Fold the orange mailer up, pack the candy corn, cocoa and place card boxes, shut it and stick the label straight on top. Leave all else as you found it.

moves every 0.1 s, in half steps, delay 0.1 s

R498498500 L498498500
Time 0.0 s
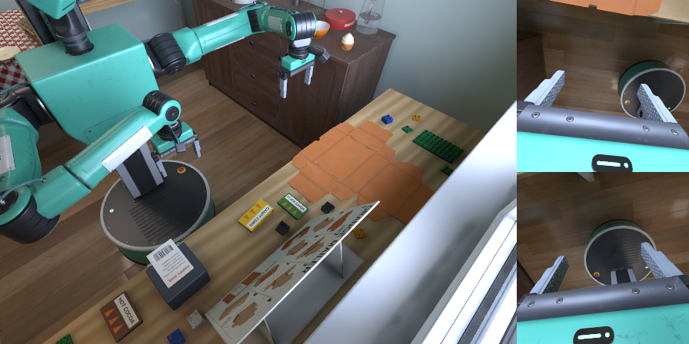C550 R442666401500600501423500436110e380623333 L535649472499600500423500436110e504620555

R488488486494502498500 L484494492502494492500
R477472462484506496500e472440488 L460486479506482482500
R465460445476510496500e462418485 L444480471508476476500
R463456441474512496500e460420489 L440478469508474472500
R463458443474510496500e456416493 L442480469506474472500
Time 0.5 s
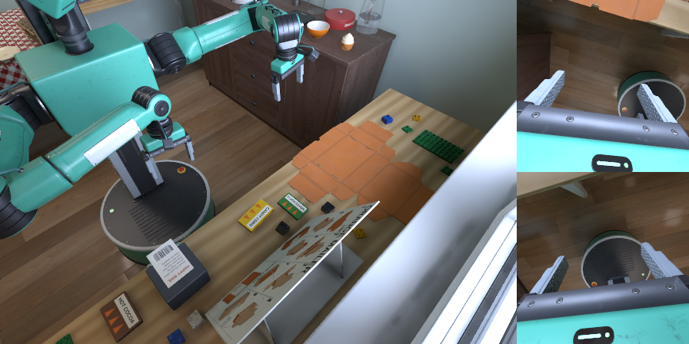C550 R436659391502599486419493441110e373609330 L526646467515599507436515425110e505616551

R465458443476510494500e454422497 L444480469504474472500
R465456443476510494500e450426499 L443480467504474472500
R465458443476510494500e450426503 L441480467502474472500
R465458443474510494500e452438503 L442478469502476472500
R463456443474510492500e450448503 L442478469500476472500
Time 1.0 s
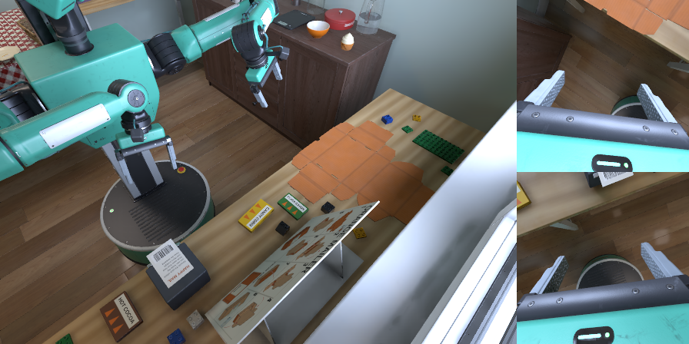C550 R428648376506593464414486451110e359589330 L512641459538591517462532414110e510601539

R465456443474510492500e446438511 L441480467498476470500
R465456443476510492500e446442511 L441480467498478470500e499418414
R463456443476510492500e446458507 L440480469496478470500e485402408
R463458443476508492500e444454513 L440478469496480470500e471396406
R473466458480506492500e456454517 L454482477496484476500e471418424
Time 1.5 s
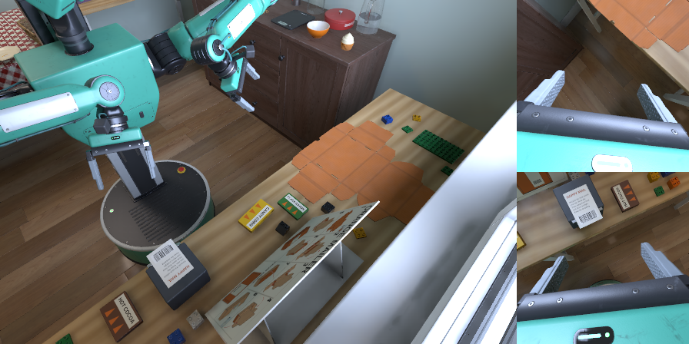C550 R419637360509582443409484462110e344575332 L497636450558577526491538408110e507577516

R486482484e480476512 L478490492
R498494500 L496498500498498498500
hold
L500498500
R496494500e502496498 L498492500e500494498
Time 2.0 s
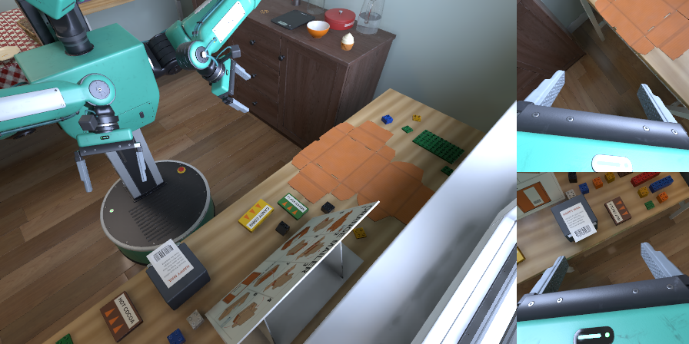C550 R418635358510579440408484464110e341572334 L495635449561575527496537407110e505573512

R496480500e502482498 L496478500e500480498
R498462502e502466500 L498462502e500466496
R498450502e500458500 L498450502e500456498
R498444502e498454500 L498444502e498454500
R496450500e500456500 L498448500e500456498
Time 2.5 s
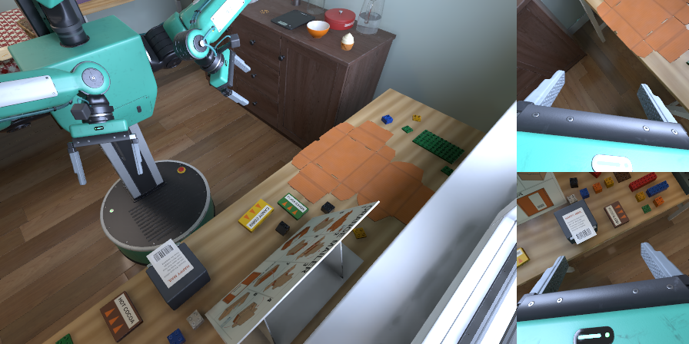C550 R418625358510579440408484464110e341563334 L495625449561575527495537407110e505563512

R498456500e502458498 L498454500e502456496
R498466500e506462496 L498466500e504458492
R498482500e504478498 L498482500e502474492
hold
hold
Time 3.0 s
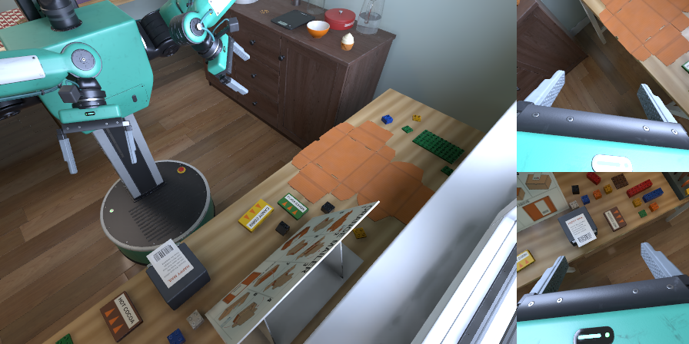C550 R417619358510579440408484464110e341555334 L495618448561575527495537407110e505555512

R498496502
hold
L496498502
B501504500
B503511500
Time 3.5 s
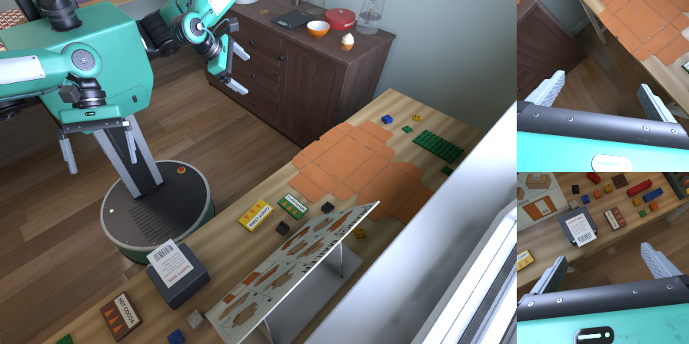C550 R418618358510579440408484464110e342555334 L495618449561575527496537407110e506555512

B506521500
B509531499
B512540499
B514548499
B516554500
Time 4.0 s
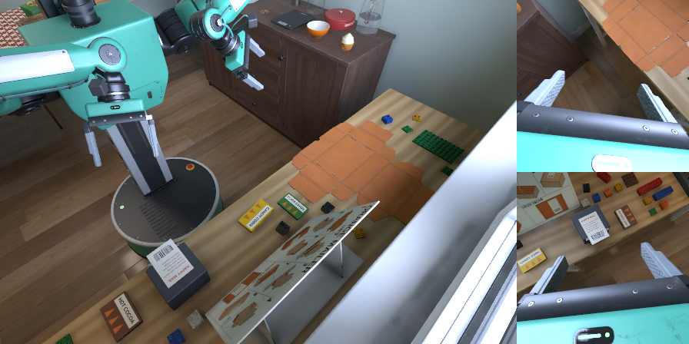C550 R434619365510579440408484464110e358555341 L511618456561575527495537407110e522555519

B517560499
B518564499
B519566499
B520567499
B519566499
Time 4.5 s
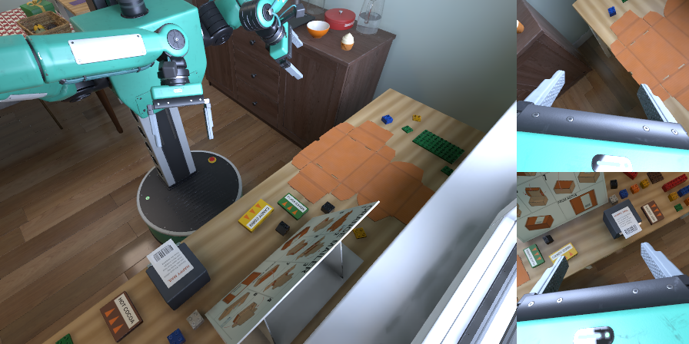C550 R466618379509579440408484464110e390555355 L544618469561575527495537407110e555555532

B519565499
B518562499
B516556500
B514549500
B512542499
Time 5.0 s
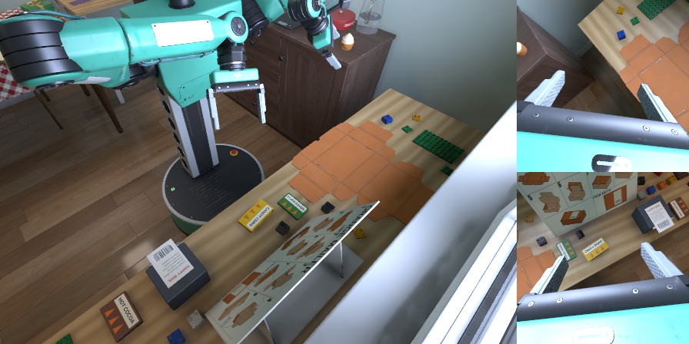C550 R496618392509579440408484465110e419555368 L574618482561575527495537407110e585555545

B510534499
B507525500
B504515500
hold
hold
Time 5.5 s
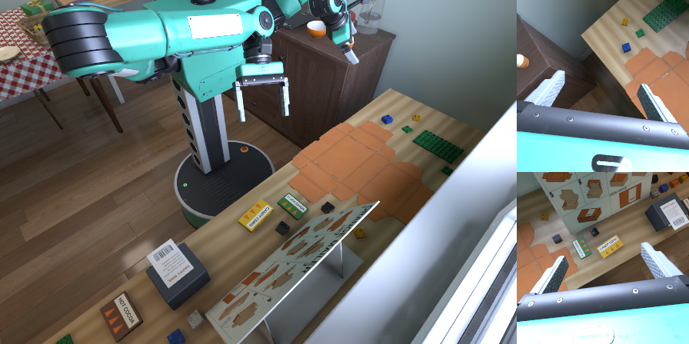C550 R507618397509579440408484465110e430555373 L585618487561575526494537407110e596555549

hold
hold
hold
R500498502
hold
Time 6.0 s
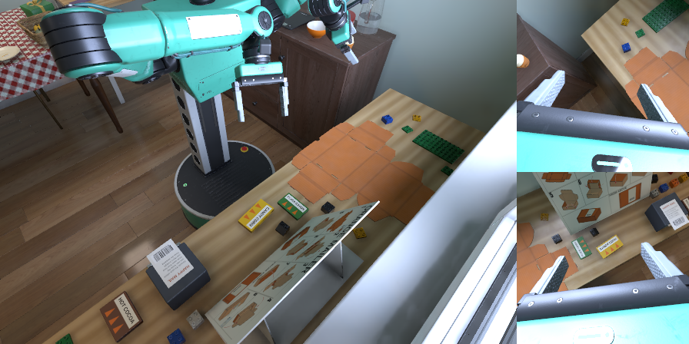C550 R507618397509579440408484465110e430555373 L585618487561575527495537407110e596555549

hold
R534506531510496504500 L516520482502508514500
R569516561520492506500 L533544467502516526500
R587530573526490508500 L538566469501520532500
R581542569526488508500e588530511 L526576476499522532500
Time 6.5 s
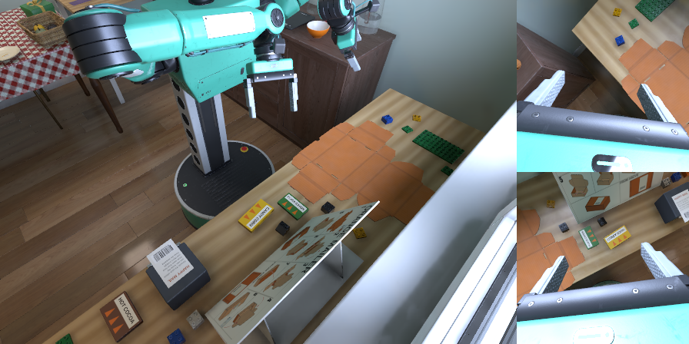C550 R518622406508586450410484459110e443557375 L590626481551583522481536409110e600563551

R571558565526488506500e584540509 L512580480497524532500
R561568559526488504500e574552505 L504580484497524532500
R553582553526488504500e564562499 L502580488498524530500
R549592547526488504500 L502584488496524530500
R541596539526488504500 L500582490494524530500e518572526
